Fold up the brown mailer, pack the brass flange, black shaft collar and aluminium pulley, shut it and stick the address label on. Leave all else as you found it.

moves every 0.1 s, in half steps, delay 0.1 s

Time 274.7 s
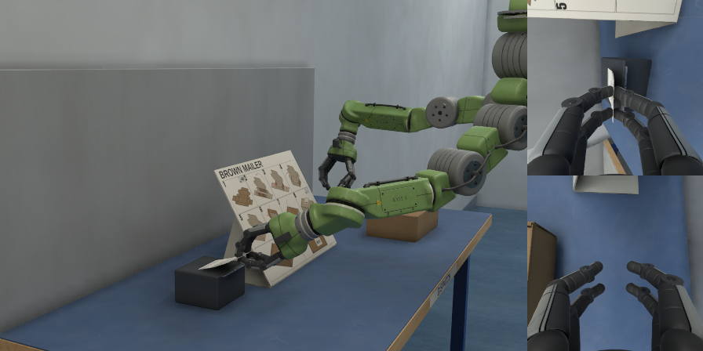C510 R558598768473590467412491547033t519476647i518525646m482524646r482476647e640536747 L490599584424550541544587477000t518503646i518491646m482491646r482503646e604558597

L519402493
L537398510496502494500
L564412538489502482500
L581432568486502474500
L587450590484502468500
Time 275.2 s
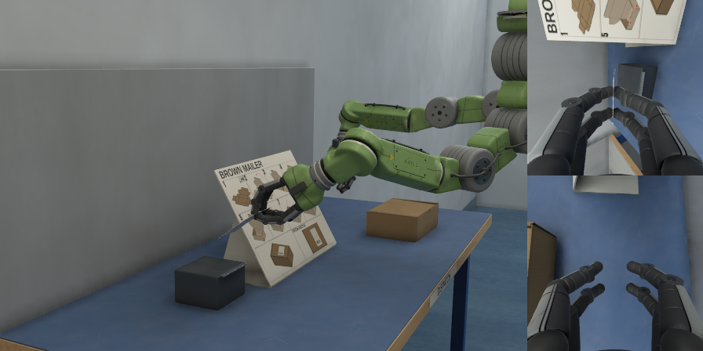C510 R558598768473590467412491547033t519476647i518525646m482524646r482476647e640536747 L501577588428559537551581472000t518503646i518491646m482491646r482503646e610556600

L576464603485502469500
L559472606486502472500t500491495r500486493
L550478608487502475500
L548480612488502477500
R511496494503490503500 L548482616490502478500
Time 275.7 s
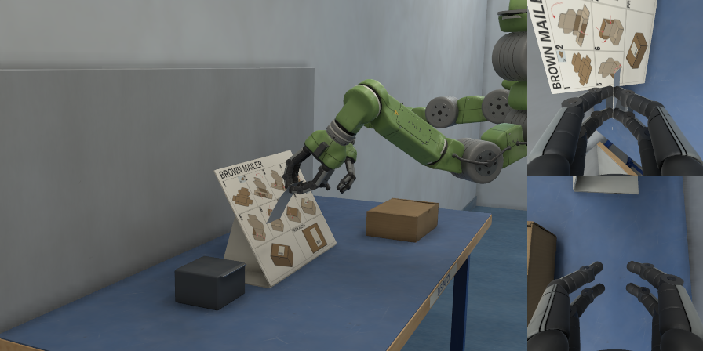C510 R558598768473590466412491547033t519476647i518525646m482524646r482476647e640536747 L519569615445579528570561462000t518503646i518492646m482491646r482503646e619554614

R527492488504470511500 L549484619491502481500
R536490483505456513500 L552488618494502484500
R540492481506454516500 L554492617497502488500
R540492481506454516500 L556496613497502492500
R540492481504454515500 L560500611501502498500
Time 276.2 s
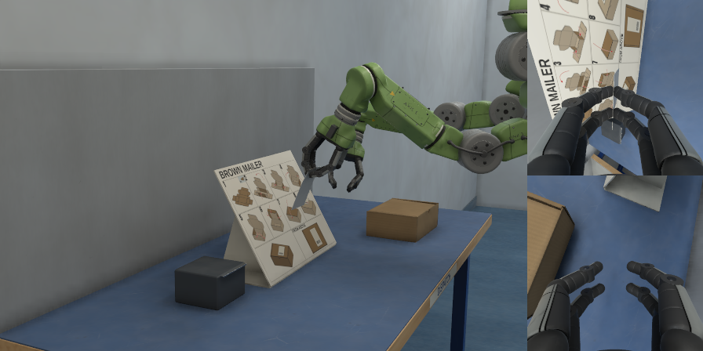C510 R566597764474589463404479517033t519476647i518525646m482524646r482476647e645540744 L532566647457588522577548458000t518503646i518492646m482491646r482503646e625550625

R538492480503452517500e507502499 L566502607505502504500e542520519
R538492480505454518500 L572506603507502510500
R538490480504454520500 L574510602509502513500i500517491m500517491
R540492481504454520500 L578512599512502517500
R538492480502456519500 L580512596513500519500
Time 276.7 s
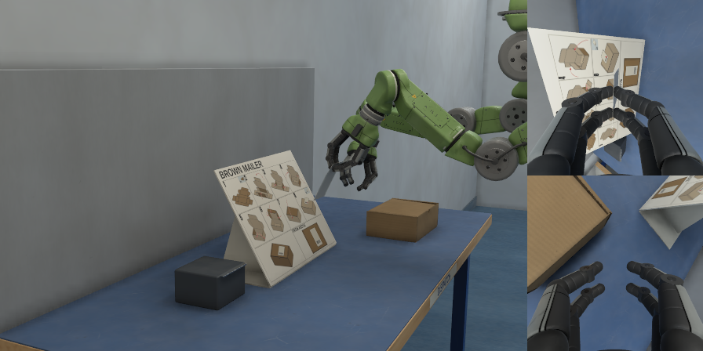C510 R576594759477587456411463473033t519476647i518525646m482524646r482476647e652544741 L551567676450583526572556460000t518503646i518492646m482492646r482503646e638555628

R536492479502456519500 L579516591512500521500
R537492482504456520500 L577520588512502521500
R538492480503456521500 L574524584513502519500
R536492479502456521500 L574534580513502519500
R537492482502456521500e517520492 L573552575514502522500e507510484
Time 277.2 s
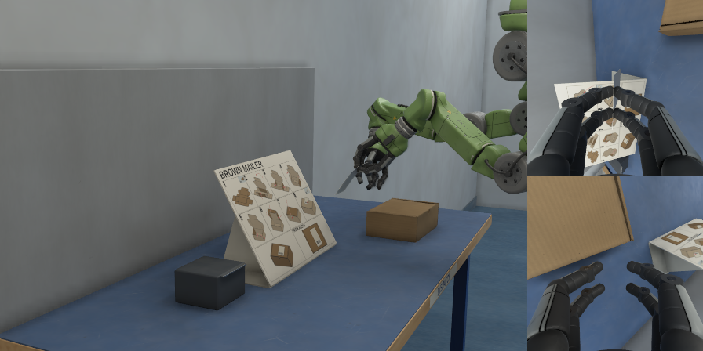C510 R586592754479584451438449440033t519476647i518525646m482524646r482476647e659548738 L571572701435568534560573467000t518503646i518492646m482492646r482503646e649562622

R537492482503456523500 L572568573513502524500
R538492480503456523500 L575580567514502526500
R529492485501468518500 L558564551512502521500
R515496491499484508500 L528532521t500491496r500487494
L505508502
